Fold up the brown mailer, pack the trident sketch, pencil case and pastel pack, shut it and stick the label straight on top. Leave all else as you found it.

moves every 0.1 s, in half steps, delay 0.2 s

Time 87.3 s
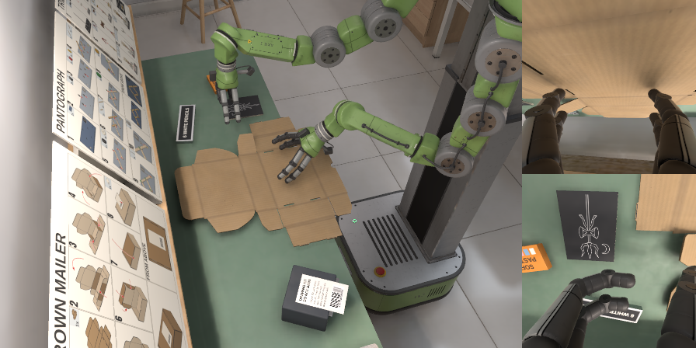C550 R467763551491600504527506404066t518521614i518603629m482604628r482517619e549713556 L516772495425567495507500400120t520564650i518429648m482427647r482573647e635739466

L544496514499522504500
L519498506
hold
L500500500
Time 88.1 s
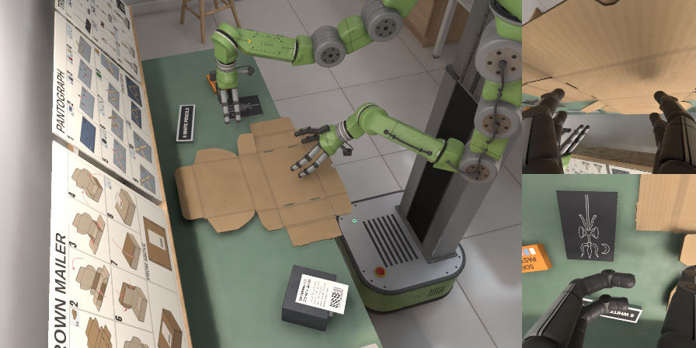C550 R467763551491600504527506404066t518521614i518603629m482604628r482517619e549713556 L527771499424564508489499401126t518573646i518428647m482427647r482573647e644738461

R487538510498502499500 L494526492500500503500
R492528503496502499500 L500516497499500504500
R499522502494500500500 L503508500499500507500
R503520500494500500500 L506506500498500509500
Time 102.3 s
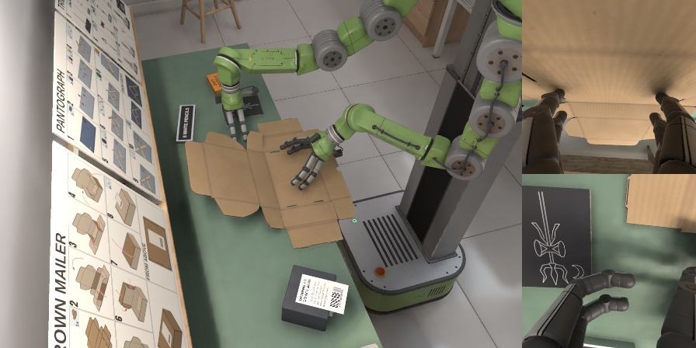C550 R472781544499600500528500404066t518521614i518603629m482604628r482517619e549715555 L521776491426566486520502402126t517575646i518428647m482427647r482573647e636738465

L504526498t503496502
L504530498t504495502i500498499
L504532498
L503536497t504493502i500497499
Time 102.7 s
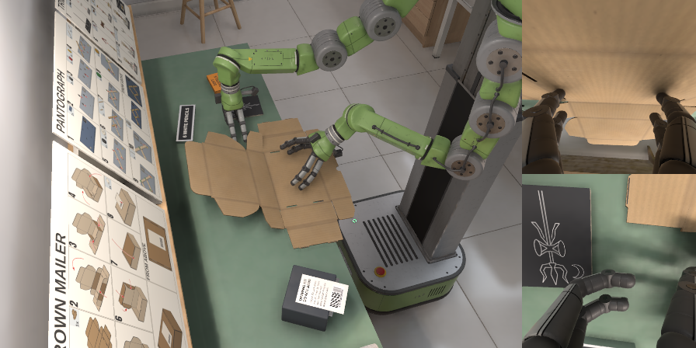C550 R472781545499600500528500404066t518521614i518603629m482604628r482517619e549715555 L521776491426566486520502402126t517576645i518429647m482427647r482573647e636738465

hold
L504538495t505492503i500496499
Lt505491503
Lt505491504i500496499
Lt505490504i500496499
Lt506490504
R498502496 Lt506489503i500495499
R508504475500504500500 Lt506489503
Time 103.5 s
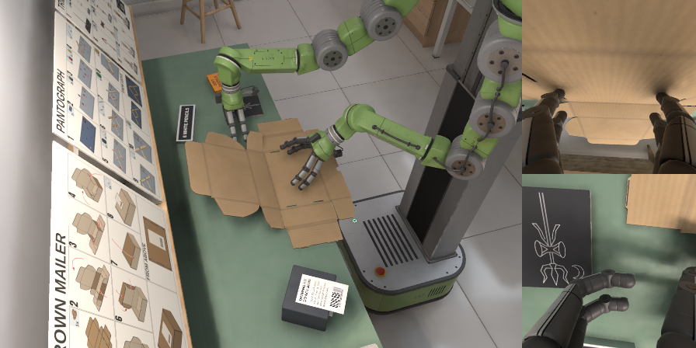C550 R473780545499600500528500404066t518521614i518603629m482604628r482517619e549715555 L521776491426566486520501402126t517575646i518428647m482427647r482573647e635738465

R517504452497506500500
R522504440496508502500 L504540498t506488504
R524504439493508502500
R526500448487506497500i500505495 Li500495498
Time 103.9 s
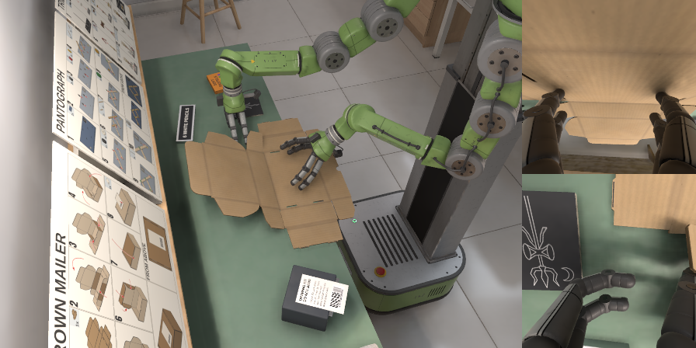C550 R476781537498600499524499403066t518521614i518603629m482603629r482517619e552717552 L521776491426566486520501402126t518575646i518428647m482427647r482573647e635738465

R528492464478504492500m500502497 Lt506487503
R531482482475502489500
R533472492477500490500i500504496m500501499
R529460496i500503496 Lt506486504
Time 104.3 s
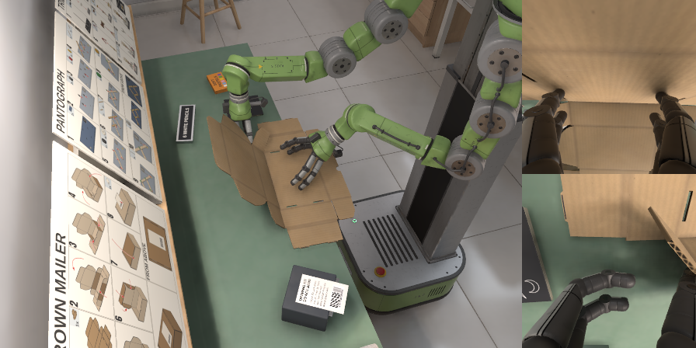C550 R482779529502599487521487403066t518521614i518603629m482603628r482517619e556720552 L521776491426566486520501402126t518575646i518428647m482427647r482573647e635738465

R526450494500500500500 Li500494498
R533462499514500502500i500502498m500499501 L504538498t506485504
R540478503521500503500i500501499 Lt506485504
R542500509520498501500i500503498 Lt506485504
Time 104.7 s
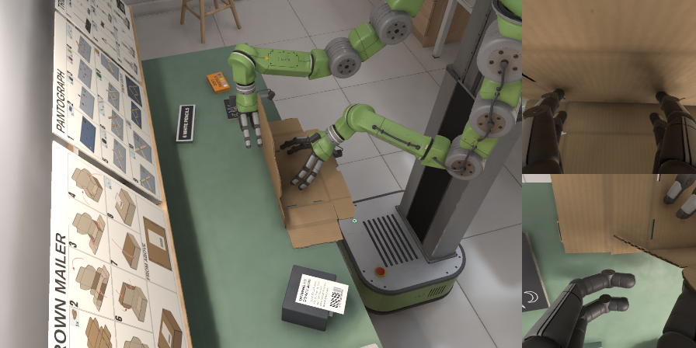C550 R489771528502599485520485403067t518521614i518604628m482604627r482517619e562722553 L521776491426566485520500402126t518574646i518427647m482427647r482573647e635738465

R543522511516498500500i500505495
R545540509i500505495 Lt505484504
R540546505507492498500i500499501 L504542501i500496498
R530542502i500493507 L504542501t504484505
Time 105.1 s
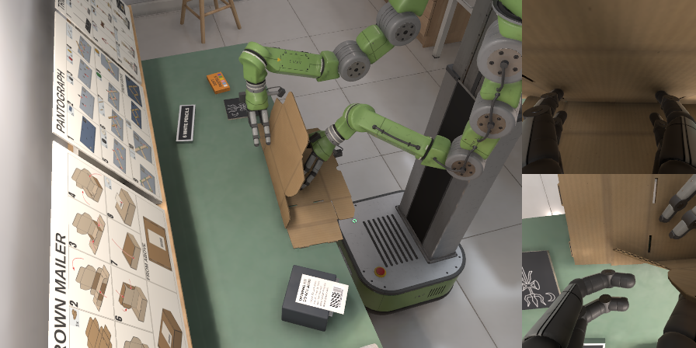C550 R495770530500600494517494402072t518521614i518609623m482604628r482517619e568724552 L521775491426566487519502402126t520574646i518426647m482427647r482573647e636738465

R523536498i500486513 L504540501t504483505
Ri500485514
Ri500485514 L504538498
Ri500485514 Lt503482505i500496499
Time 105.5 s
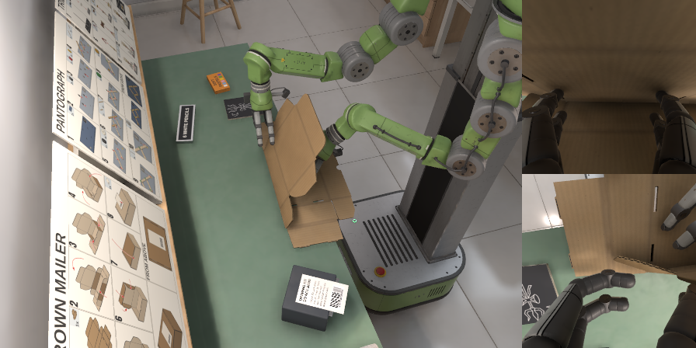C550 R497772530502600490514490402074t518521614i518611621m482604628r482517619e569725553 L521774491426566487520503402126t520574646i518427646m482427647r482573647e636738465

Ri500485514 L504538501
R514528499 L504536501
R508518497 Li500498499
R497506495515486505500 Lt502483504i500498499
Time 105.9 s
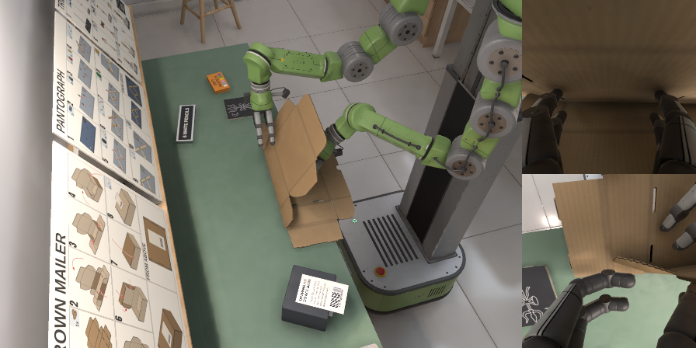C550 R497772530502599490515490402074t518521614i518610621m482604628r482517619e569725554 L521774491426566487520503402126t519573647i518426646m482427647r482573647e636738465

R490496494512486505500i500485514 Li500499500
R483494496509488505500i500484514
R470504495502488504500i500485512 Li500500501
R457520498496490502500i500489508 L502532501i500502501
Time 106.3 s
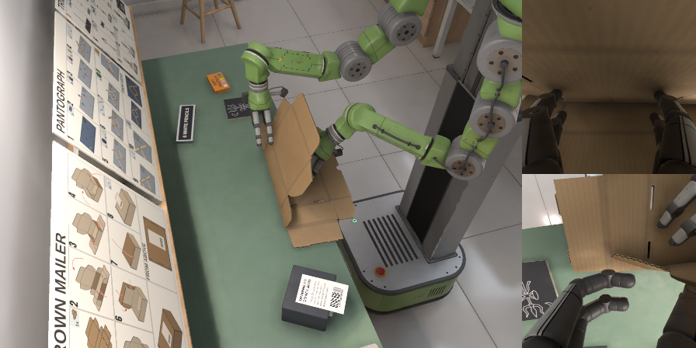C550 R495770529502600491516491402068t518521614i518605627m482604628r482517619e566723552 L521775491427566485521501402126t518572647i518424645m482427647r482573647e636739465

R448536503494492500500i500494504 Lt504486503
R445544506496494502500i500501499 L500530500i500503501
R444546513502496501500i500511491 L500532500t504486503i500504501
R446544523507498504500i500512490 L501534498t504486504i500504502
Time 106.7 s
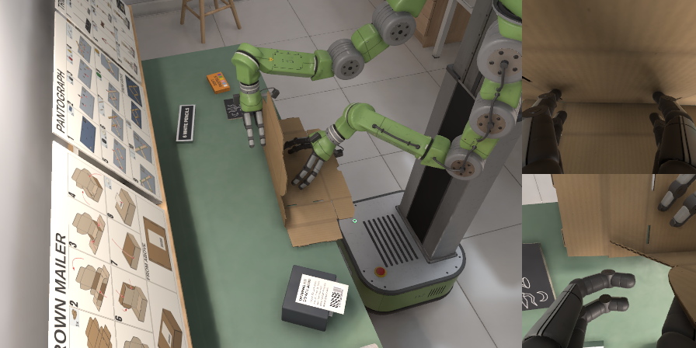C550 R485774529503599488520487403058t518521614i518595635m482604628r482517619e558720552 L522776491427566485520500402126t518572647i518424645m482427647r482573647e635738465

R454530545516500506500i500510491 Li500504502
R467516564518500507500i500507493 L501536498t505486504i500505503
R482508577515500505500i500500499
R492508577509498502500i500496504 Li500505502
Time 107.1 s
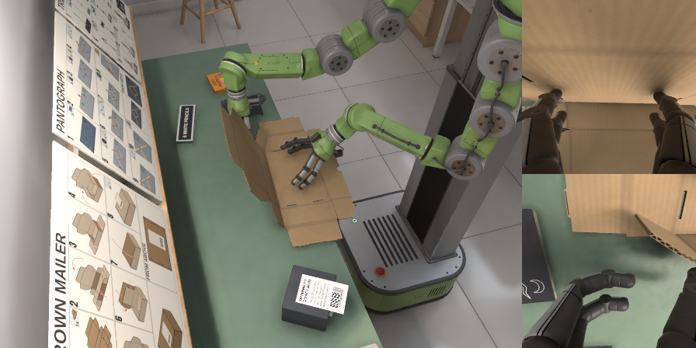C550 R477780537501600496520496402072t518521614i518608623m482604628r482517619e551717552 L522776491426566485520500402126t518572647i518425646m482427647r482573647e635738465

R496506551 Li500505502
R496506520502500501500i500498502 Li500506502
Lt505486504
Ri500499501 Lt506486504
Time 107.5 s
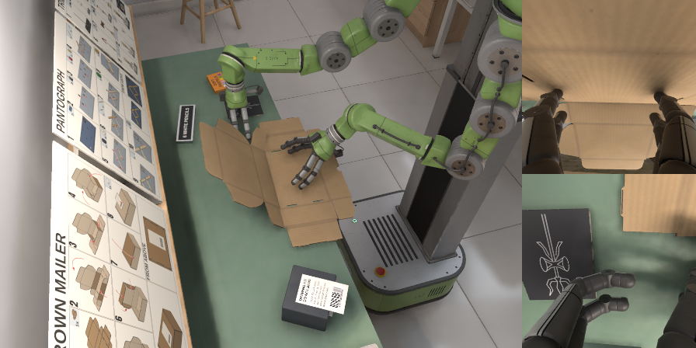C550 R476781547500600499521499402068t518521614i518605627m482604628r482517619e552718556 L522776491426566485519500402126t518573647i518426646m482427647r482573647e635738465

Li500506502
hold
Lt506486503i500507502
R494506500
R492506501
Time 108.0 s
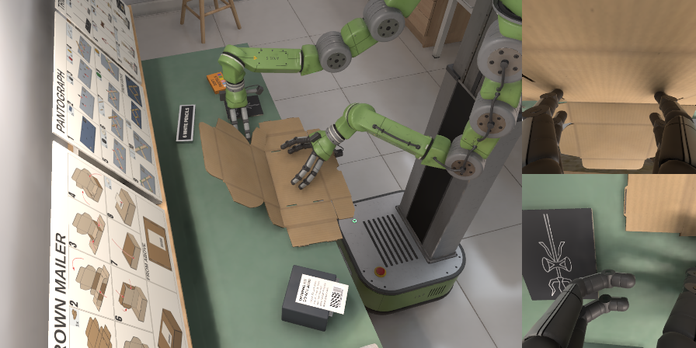C550 R476781547500600500521500402067t518521614i518604628m482604628r482517619e552718556 L522776491426566486519500402126t518573647i518426646m482427647r482573647e635738465

R494506500
Li500508503
hold
hold
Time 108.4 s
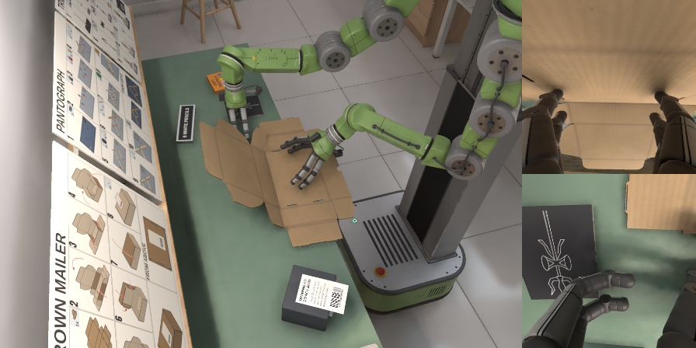C550 R475781547500600500521500402067t518521614i518604628m482604628r482517619e552718556 L521776491426566486519500402126t518574646i518426646m482427647r482573647e635738465

R517500501 Lt506485504
R544496506 Li500509503
R563488504500502500500
R564480496
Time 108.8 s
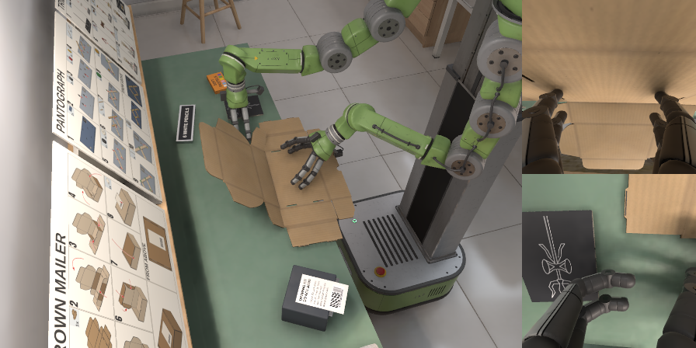C550 R480781548499600500521500402067t518521614i518604628m482604628r482517619e556720556 L521776491426566486519500402126t519574646i518426646m482427647r482573647e635738465

R557472483 Li500509504
R552470470
R548472459 Li500510504
R549478455i500501499 Lt505484505
